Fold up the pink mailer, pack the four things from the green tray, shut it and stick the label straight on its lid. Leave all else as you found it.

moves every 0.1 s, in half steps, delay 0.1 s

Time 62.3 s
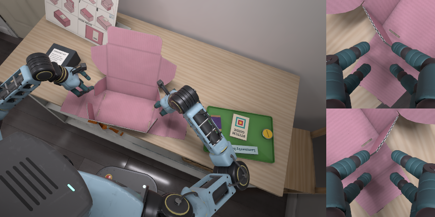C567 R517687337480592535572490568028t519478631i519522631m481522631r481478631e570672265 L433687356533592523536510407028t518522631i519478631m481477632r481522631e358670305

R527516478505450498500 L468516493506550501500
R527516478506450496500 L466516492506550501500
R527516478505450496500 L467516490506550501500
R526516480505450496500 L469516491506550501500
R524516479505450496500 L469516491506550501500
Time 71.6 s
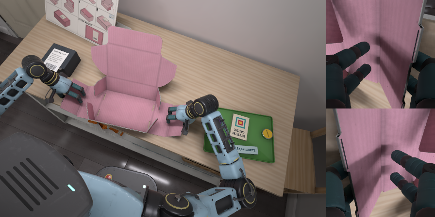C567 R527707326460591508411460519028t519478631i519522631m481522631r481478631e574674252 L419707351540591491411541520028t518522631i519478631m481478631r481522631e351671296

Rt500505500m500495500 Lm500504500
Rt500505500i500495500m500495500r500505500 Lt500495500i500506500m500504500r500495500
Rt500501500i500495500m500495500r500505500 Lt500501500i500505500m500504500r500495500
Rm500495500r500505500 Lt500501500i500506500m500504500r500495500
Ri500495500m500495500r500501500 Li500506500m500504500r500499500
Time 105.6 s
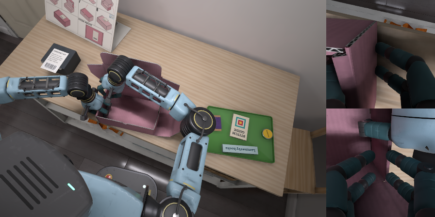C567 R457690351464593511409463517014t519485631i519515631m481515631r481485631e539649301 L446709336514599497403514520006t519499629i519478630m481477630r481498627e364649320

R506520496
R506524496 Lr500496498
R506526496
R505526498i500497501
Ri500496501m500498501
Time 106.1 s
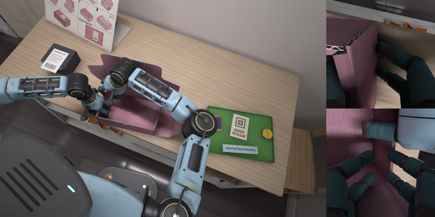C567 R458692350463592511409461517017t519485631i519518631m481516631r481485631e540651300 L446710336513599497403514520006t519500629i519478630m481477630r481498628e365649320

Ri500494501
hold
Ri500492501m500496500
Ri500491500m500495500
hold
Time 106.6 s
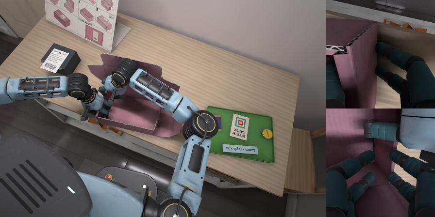C567 R459692350462592511410460517018t519485631i519519632m481518632r481485631e541651300 L446710336513599497403514520006t519500629i519478630m481477630r481498628e365649320

Ri500490499m500495499 Li500506498
Ri500489499m500494499
Lt500498499i500504498m500505498r500498499
Ri500488498m500494498 Lt500499500i500503499m500504499r500499500
Rm500494498 Li500502499m500503499
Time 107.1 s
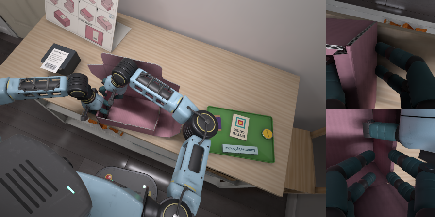C567 R459692350462592511410460517017t519485631i519518632m481516632r481485631e541651300 L446710336513599497403514520006t519500629i519478630m481477630r481498628e365649320

Ri500488498 Lm500502499r500500501
Ri500488498m500494498 Lt500499499i500501499
Ri500487498 L500498500
Rm500494498 Lm500502500
hold
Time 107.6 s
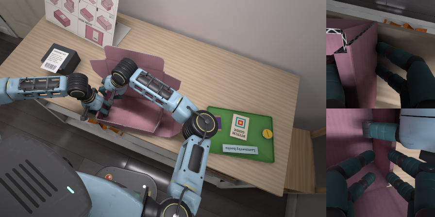C567 R458692350461592511410460517016t519485631i519517632m481515631r481485631e541651300 L446710336514599497403514520007t519500629i519477630m481476630r481499628e365649320

Ri500486498 Lt500499500i500501500m500501500
Ri500486497
hold
Ri500486497 Lt500497500i500504499m500504499r500498499
Rm500495498
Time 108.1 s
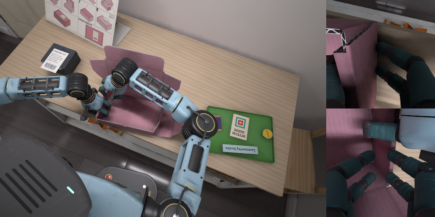C567 R458692350461592510410460518015t519485631i519517632m481515631r481485631e541651300 L446709336514599497403514520008t519500629i519476630m481476630r481499629e364649320

Ri500485496
Lr500498500
L502500501
hold
Rm500496499 Li500503499m500503499
Ri500485496 Lt500499500i500501500m500501500r500499500
Rm500497499 Lt500501500i500499500m500499500r500501500
Ri500484496 Lt500504500i500497500m500497500r500504500
R504526497501500494500 Lt500506500i500495500m500495500r500506500
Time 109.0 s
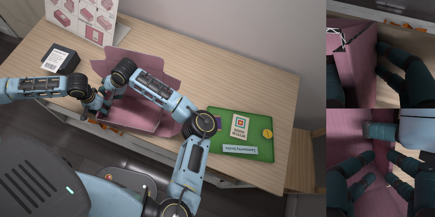C567 R458692350462592510410460518015t519485631i519516631m481514631r481485631e541651300 L446709336514599497403514520008t519500630i519476630m481475630r481499629e365649320

Lt500524500i500486500m500485500r500524501
Rm500498500 Lt500521501i500489501m500488501r500522502
Li500494501m500495501
Lt500505500i500502501m500503500
Ri500483496m500498500 Li500507501m500508500
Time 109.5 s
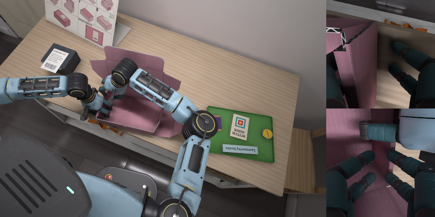C567 R458692350461592510410460518015t519485631i519516631m481514631r481485631e541651300 L446709336514599497403514520042t519523631i519465631m481463631r481521631e365649320

Li500509500m500510500
Ri500483495m500499500 Li500510500m500510500
Lm500508500
Ri500482495
hold
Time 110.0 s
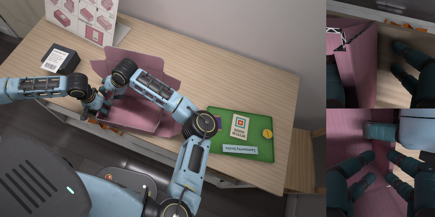C567 R458692350461592511410460518015t519485631i519516632m481514631r481485631e541651300 L446709336514599497403514520031t519523631i519476631m481475631r481523631e365649320

L504500500
L507500499m500502500
Ri500482494m500500499 L510500498
Rm500501500 L513500497m500501500
L513500496
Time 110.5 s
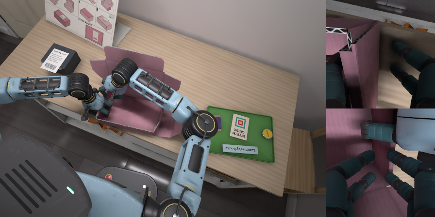C567 R458692350461592510410460518015t519485631i519516631m481514631r481485631e541651300 L447709336514599497403514520030t519523631i519477631m481477631r481523631e365649320

R503524499i500482494 L513500496
Ri500482494 L510500498
hold
Ri500482494
hold
Ri500482495
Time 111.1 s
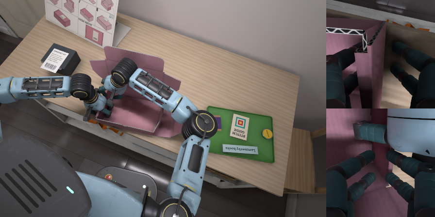C567 R458692350461592510410460518014t519485631i519515631m481515631r481485631e541651300 L449709335514599497403514520030t519523631i519477631m481477631r481523631e367649321

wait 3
Ri500481495
L503502499
hold
Ri500481494
L502500501
hold
hold
Ri500481494 L500482500503504508500t500495499i500509498m500509498r500492499
L500460500503506513500t500483494i500527489m500527489r500474490
L500432500502506510500t500495499i500508498m500508498r500493498
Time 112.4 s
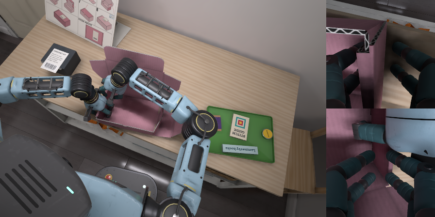C567 R458692350461592510410460518014t519485631i519515631m481515631r481485631e541651300 L449709335513599497403514520028t519522631i519478631m481479631r481522631e367649322

L499414502499504502500t500486495i500520491m500520491r500481491
L493398501499502493500t500508503i500491503m500491503r500509503
L487402500498502490500t500507503i500489504m500489503r500510504
L477432502t500509503i500488503m500488503r500512504
L472484502t500504502i500494502m500493502r500506502
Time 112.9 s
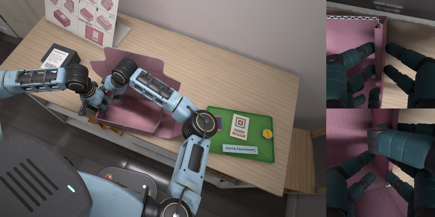C567 R458692350461592510410460518014t519485631i519516631m481515631r481485631e541651300 L448693335512599497403512523016t519516630i519484630m481484630r481515630e367643322

L477518502t500501500i500499500m500499500r500501500
Ri500480493 L486526502t500499500i500502500m500502500r500498500
L494524499i500503499m500503499
L496526500i500504499m500504499
L496524500i500505499m500505499
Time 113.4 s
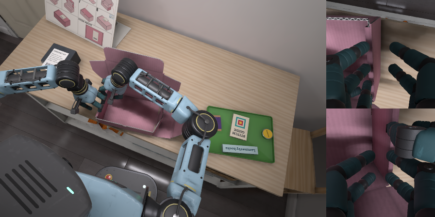C567 R458692350461592510410460518014t519485631i519516631m481515631r481485631e541651300 L445692335514599497404515523026t519519631i519477632m481477632r481520631e363643320

Li500506499m500506499
L495520502i500507499m500507499
Lm500508499
Li500507500
Ri500478492 Li500508500m500508499
Lm500509499
Li500509500
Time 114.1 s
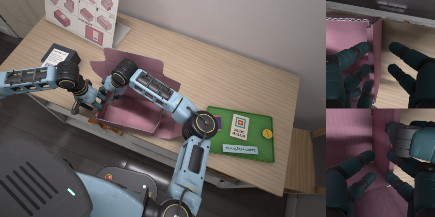C567 R458692350461592511410460518015t519485631i519516632m481515631r481485631e541651300 L445693335516599497404516523024t519519631i519478631m481478631r481519632e362644319

R501520498502500492500t500491499i500487494m500510500r500491499 L495512502t500502500i500507500m500507500r500502500
R498516499502504492500i500489494 L497502501500502504500
R496508498t500492500i500489494m500508500 L506490501
R496498498501504494500i500490495 L521480499e525486517
R511482492499502493500i500492497r500499500 L528490498e528488519
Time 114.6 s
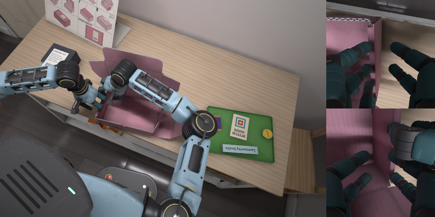C567 R458692350462592511410461520024t519477631i519517630m481523631r481477631e540651300 L445692335515599496404515524024t519521631i519480632m481480631r481521632e363644320

R538462479498500490500i500495498 L527518496i500501499m500501499
R567450462496500487500i500506502 L516552495i500496500m500496500
R589456449493500483500i500512504 L508572493i500495500m500495500
R602470442489500478500i500513504e564468472 L502582496
R609482441488500476500 L501584498
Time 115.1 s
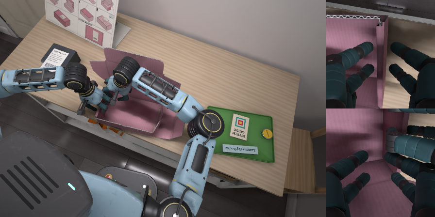C567 R466686346469595510408467522023t519476631i519515629m481524631r481476631e546647299 L449697335514599496404514524023t519521631i519482631m481482631r481521632e367645322

R612492443488500476500 L501570498
R615500447490500475500 L501544498i500499500m500499500
R617508452490500475500
R618512455492500476500
R619516457492500476500
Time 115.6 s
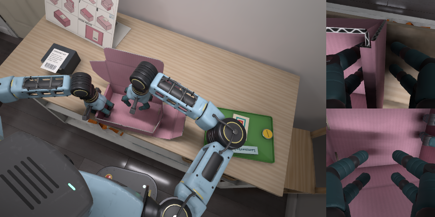C567 R489685335484599504404484523032t519476631i519524631m481524631r481476631e560643291 L449709335514599496404514524025t519521631i519479631m481479631r481521632e367650321

R619518457492500476500
R599514465493500478500
R564508477
R529504488 L499500497
hold
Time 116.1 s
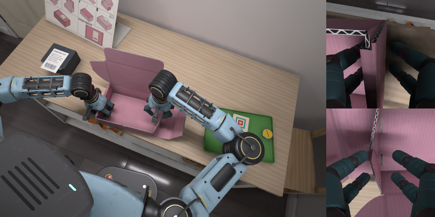C567 R510687328499600500403499524032t519476631i519524631m481524631r481476631e570643280 L449709335514599496404514524026t519521631i519479631m481479631r481521632e367650321

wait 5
L499498497
hold
hold
hold
R505520496t500506500i500495500m500495500r500504500 Lt500495500i500505500m500505500r500494499
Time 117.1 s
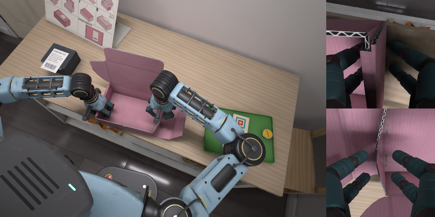C567 R511688328500600499403500524032t519476631i519524631m481524631r481476631e570643280 L449709335514599496404514524026t519521631i519479631m481479631r481521632e367650321

R510542494e508510488 L498500499
R510556494t500506500r500504500 Lt500495500i500505500r500494500
R505556496t500506499i500495500m500495500r500504500 Lt500495500i500505500m500505500r500495500
R498546499t500506499i500495500m500495500r500504500 Lt500495500i500505500m500505500r500495500
R494532499t500505500i500495500r500504500 Lt500495500i500505500m500505500r500495500
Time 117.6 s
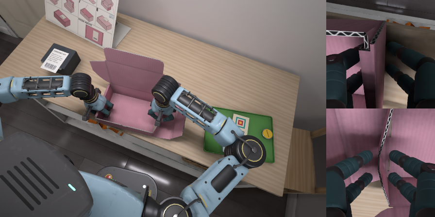C567 R513695327500600499403500524020t519483631i519519631m481519631r481480631e571645279 L449709335514599496404514524015t519515631i519484631m481484631r481515631e367649321

R488520501t500504500i500495500m500495500r500504500 Lt500495500i500505500m500505500r500495500
R487510500t500504500i500495500m500495500r500504500 Lt500499500i500501500m500505500r500495500
R486504502t500505500i500495500r500504500 Lt500497498i500505498m500504498r500496498
R486500502i500495500m500495500r500504500 Lt500494497i500509496m500508496r500491496
R487500503t500504500i500495500m500495500r500504500 Lt500492496i500512494m500511494r500489494
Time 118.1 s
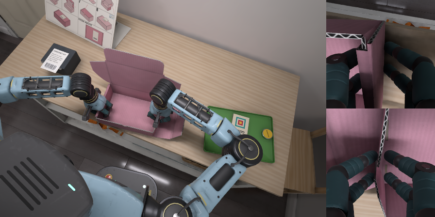C567 R511700328500600499403500524006t519490631i519512631m481512631r481485631e570647280 L449709335514599496404514524007t519511631i519488632m481488632r481511632e367649321

R488500501t500505500i500495500r500504500 Lt500493497i500511495m500510495
R491500500t500499500i500499500m500495500r500499500
R496502500t500502499i500497498m500498499r500501499
R498506499t500505497i500492496m500494497r500506497
R499510497t500509496i500488494m500491495r500512495
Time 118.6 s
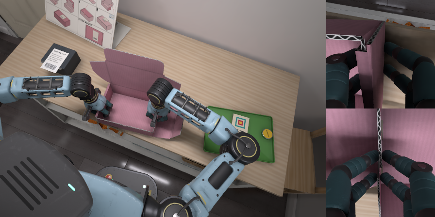C567 R509700328500600499403500524001t518492631i519509631m481506631r481488631e569647281 L449709335514599496404514524005t519510630i519489631m481489630r481510631e367649321

R499514497i500489495r500510496
R499518497t500507497
R499522497r500508497
R502526496
R502524496
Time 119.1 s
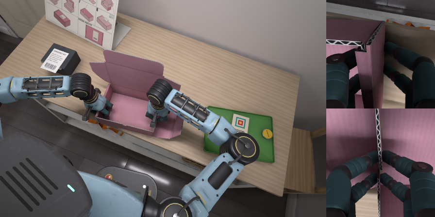C567 R508701328500600500403500524000t518494630i519507630m481505629r481490630e569648281 L449709335514599496404514524005t519510630i519489631m481489630r481510630e367649321

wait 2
R502518496t501505498i500492497m500495498r500506498
R502514496t500502499i500497499m500498499r500502499
R502510496t500499500i500501500m500501500r500499500 L501498498
R504508497t500497500i500503500m500503500r500497500
R504506497t500495500i500505500m500505500r500495500
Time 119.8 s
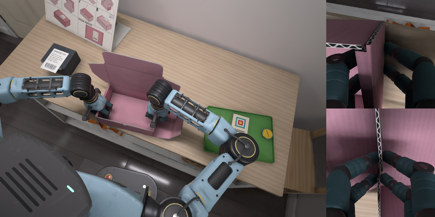C567 R509702328500600500403500524000t517493630i519509630m481505629r481489629e569648281 L449709335514599496404514524005t519510630i519489631m481489630r481510630e367650321

R504496497t501480500i500518500m500521501r500481501
R505464496t501479501i500519501m500521502r500479502
R510432494t501485501i500514501r500484502
R522410489501500503500r500495501
R537404485501500507500r500501500
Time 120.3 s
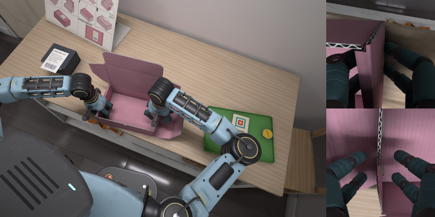C567 R510696328500600499403500524038t518472631i519527631m481526631r481470631e569647281 L449709335514599496404514524005t519510630i519489631m481489630r481510630e367650321

R563408474503500513500i500501500
R585416465503500517500e559468411
R602428458504500522500
R608442456506500528500
R602466458509500534500
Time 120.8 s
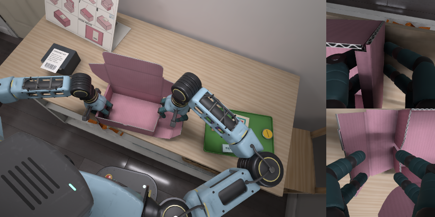C567 R524679322489599502404489524040t518472631i519528631m481528631r481472631e578641268 L449709335514599496404514524005t519510630i519489631m481489630r481510630e367650321

R593494458511500539500
R586512459511500544500
R580520462509500543500
R558514474507500530500
hold
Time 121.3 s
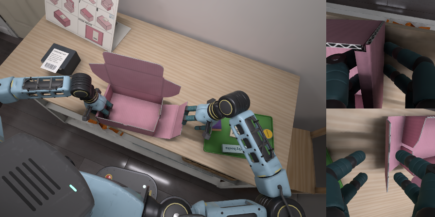C567 R542678315461592509411460522040t518472631i519528631m481528631r481472631e586640240 L449709335514599496404514524005t519510630i519489631m481489630r481510630e367650321

R509502496502500505500
hold
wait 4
R496498498
hold
hold
